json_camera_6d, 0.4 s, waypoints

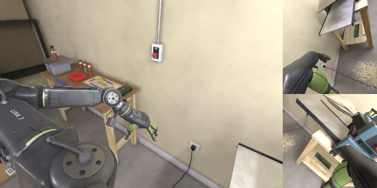R 419 569 -35, 1 85 53, 50 -47 73, 96, tips 15 -12 123, 24 105 124, 6 106 125, -10 40 66, -21 39 60. L -4 182 580, 1 84 54, -100 1 1, 96, tips 15 12 123, 24 -105 124, 6 -106 125, -10 -40 66, -21 -39 60. Base. Head 60 32. Camera 1431, 0 -85 -53
{"right": {"position": [0.419, 0.569, -0.035], "rotation": [-0.867, -0.255, 0.428, 0.498, -0.465, 0.732], "gripper": 0.096, "thumb": [0.015, -0.012, 0.123], "index": [0.024, 0.105, 0.124], "middle": [0.006, 0.106, 0.125], "ring": [-0.010, 0.040, 0.066], "little": [-0.021, 0.039, 0.060]}, "left": {"position": [-0.004, 0.182, 0.580], "rotation": [-0.001, 0.538, -0.843, -1.000, 0.006, 0.005], "gripper": 0.096, "thumb": [0.015, 0.012, 0.123], "index": [0.024, -0.105, 0.124], "middle": [0.006, -0.106, 0.125], "ring": [-0.010, -0.040, 0.066], "little": [-0.021, -0.039, 0.060]}, "base": [0.000, 0.000, 0.000], "head": [1.049, 0.560]}

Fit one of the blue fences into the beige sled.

{"right": {"position": [0.419, 0.568, -0.033], "rotation": [-0.867, -0.255, 0.428, 0.498, -0.463, 0.733], "gripper": 0.096, "thumb": [0.015, -0.012, 0.123], "index": [0.024, 0.106, 0.124], "middle": [0.005, 0.106, 0.125], "ring": [-0.010, 0.041, 0.066], "little": [-0.021, 0.039, 0.060]}, "left": {"position": [-0.003, 0.181, 0.582], "rotation": [-0.001, 0.536, -0.844, -1.000, 0.007, 0.006], "gripper": 0.096, "thumb": [0.015, 0.012, 0.123], "index": [0.024, -0.106, 0.124], "middle": [0.005, -0.106, 0.125], "ring": [-0.010, -0.041, 0.066], "little": [-0.021, -0.039, 0.060]}, "base": [-0.006, 0.034, 0.010], "head": [1.047, 0.560]}
